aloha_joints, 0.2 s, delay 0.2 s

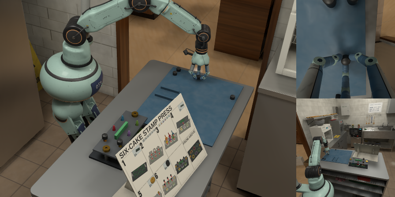R joints -12 47 71 -1 56 -29, 603 126 33, 1 0 -100, 75 67 0, 20, tips 0 -18 146, 16 9 146, -15 9 146. Torso joints 303. Base. Camera 859 -1611 1211, -23 76 -61, 95 30 2
[-0.202, 0.824, 1.240, -0.026, 0.971, -0.513, 0.14, 0.000, -0.018, 0.146, 0.016, 0.009, 0.146, -0.015, 0.009, 0.146, 0.303, 0.000, 0.000, 0.000]

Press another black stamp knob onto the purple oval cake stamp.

[-0.098, 0.696, 1.393, -0.012, 0.944, -0.635, 0.04, 0.000, -0.014, 0.144, 0.010, 0.006, 0.143, -0.010, 0.006, 0.144, 0.303, 0.000, 0.000, 0.000]
